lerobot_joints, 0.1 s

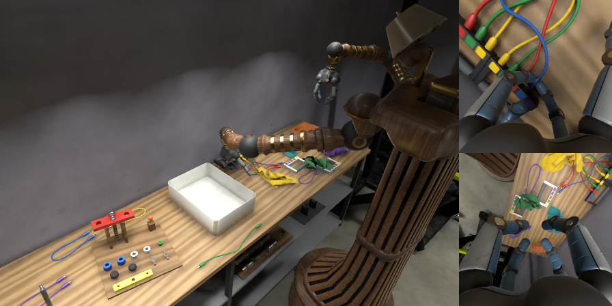R joints 45 105 -72 120 112 -97 90, 536 -124 487, 0 0 -100, 98 -20 0, 44, tips 0 -32 178, 31 0 179, 0 31 178, -32 0 179. L joints 46 74 -105 68 95 -61 30, 789 310 22, 5 -28 -96, -98 -18 0, 163, tips 0 148 155, 14 0 177, 0 -34 132, -15 0 178. Torso joints 399. Base. Camera -479 1331 1170, 66 -52 -54, -59 -81 5
{"right_j1.pos": 45.1, "right_j2.pos": 105.1, "right_j3.pos": -72.3, "right_j4.pos": 120.1, "right_j5.pos": 111.6, "right_j6.pos": -97.2, "right_j7.pos": 90.5, "right_grip.pos": 22, "right_thumb_x.pos": 0.0, "right_thumb_y.pos": -31.7, "right_thumb_z.pos": 178.5, "right_index_x.pos": 31.5, "right_index_y.pos": -0.1, "right_index_z.pos": 178.6, "right_middle_x.pos": 0.2, "right_middle_y.pos": 31.4, "right_middle_z.pos": 178.5, "right_ring_x.pos": -31.7, "right_ring_y.pos": -0.1, "right_ring_z.pos": 178.7, "left_j1.pos": 46.2, "left_j2.pos": 73.8, "left_j3.pos": -104.9, "left_j4.pos": 68.4, "left_j5.pos": 94.6, "left_j6.pos": -61.4, "left_j7.pos": 30.1, "left_grip.pos": 83, "left_thumb_x.pos": 0.0, "left_thumb_y.pos": 148.1, "left_thumb_z.pos": 154.7, "left_index_x.pos": 13.7, "left_index_y.pos": 0.1, "left_index_z.pos": 177.3, "left_middle_x.pos": 0.1, "left_middle_y.pos": -34.2, "left_middle_z.pos": 132.3, "left_ring_x.pos": -14.7, "left_ring_y.pos": 0.0, "left_ring_z.pos": 177.6, "t1.pos": 398.9, "forward.pos": 0.0, "left.pos": 0.0, "turn_left.pos": 0.0}

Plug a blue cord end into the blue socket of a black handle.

{"right_j1.pos": 45.1, "right_j2.pos": 105.1, "right_j3.pos": -72.3, "right_j4.pos": 120.1, "right_j5.pos": 111.6, "right_j6.pos": -97.2, "right_j7.pos": 90.5, "right_grip.pos": 22, "right_thumb_x.pos": 0.0, "right_thumb_y.pos": -31.8, "right_thumb_z.pos": 178.5, "right_index_x.pos": 31.3, "right_index_y.pos": -0.1, "right_index_z.pos": 178.8, "right_middle_x.pos": 0.2, "right_middle_y.pos": 31.5, "right_middle_z.pos": 178.5, "right_ring_x.pos": -31.8, "right_ring_y.pos": 0.0, "right_ring_z.pos": 178.7, "left_j1.pos": 46.0, "left_j2.pos": 73.7, "left_j3.pos": -104.7, "left_j4.pos": 67.8, "left_j5.pos": 94.7, "left_j6.pos": -61.5, "left_j7.pos": 29.7, "left_grip.pos": 83, "left_thumb_x.pos": 0.0, "left_thumb_y.pos": 148.4, "left_thumb_z.pos": 154.5, "left_index_x.pos": 3.7, "left_index_y.pos": 0.1, "left_index_z.pos": 171.4, "left_middle_x.pos": 0.1, "left_middle_y.pos": -34.3, "left_middle_z.pos": 132.3, "left_ring_x.pos": -5.5, "left_ring_y.pos": 0.0, "left_ring_z.pos": 172.5, "t1.pos": 398.9, "forward.pos": 0.1, "left.pos": 0.0, "turn_left.pos": 0.0}
